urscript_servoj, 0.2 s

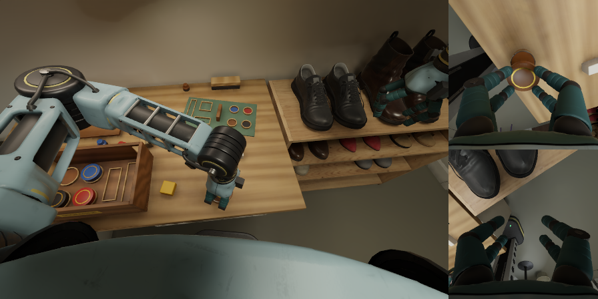R joints 84 72 -72 91 -92 102 -52, 474 -420 995, 0 0 -100, -33 -95 0, 57, tips 19 -37 130, 19 36 131, -19 36 131, -19 -36 131. L joints 83 23 -98 130 -102 86 91, 265 18 872, 1 0 -100, 95 -31 1, 32, tips 19 24 130, 19 -24 130, -19 -23 130, -19 23 130. Torso joints 667. Base. Camera 120 3 1351, 50 4 -87, 8 -100 0
servoj([1.4635, 1.2531, -1.2514, 1.5910, -1.6004, 1.7880, -0.9084]) # right
rq_move(126) # right
set_thumb([0.019, -0.037, 0.130]) # right
set_index([0.019, 0.036, 0.131]) # right
set_middle([-0.019, 0.036, 0.131]) # right
set_ring([-0.019, -0.036, 0.131]) # right
servoj([1.4556, 0.3951, -1.7169, 2.2768, -1.7852, 1.5000, 1.5834]) # left
rq_move(183) # left
set_thumb([0.019, 0.024, 0.130]) # left
set_index([0.019, -0.024, 0.130]) # left
set_middle([-0.019, -0.023, 0.130]) # left
set_ring([-0.019, 0.023, 0.130]) # left
set_torso([0.667])
set_base([0.000, 0.000, 0.0000])

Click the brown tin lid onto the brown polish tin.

set_index([0.019, 0.037, 0.131]) # right
set_ring([-0.019, -0.037, 0.131]) # right
servoj([1.4303, 0.3827, -1.7460, 2.2662, -1.8258, 1.4790, 1.5913]) # left
rq_move(217) # left
set_thumb([0.018, 0.013, 0.127]) # left
set_index([0.019, -0.007, 0.125]) # left
set_middle([-0.019, -0.006, 0.124]) # left
set_ring([-0.019, 0.007, 0.125]) # left
set_base([0.000, 0.000, -0.0001])
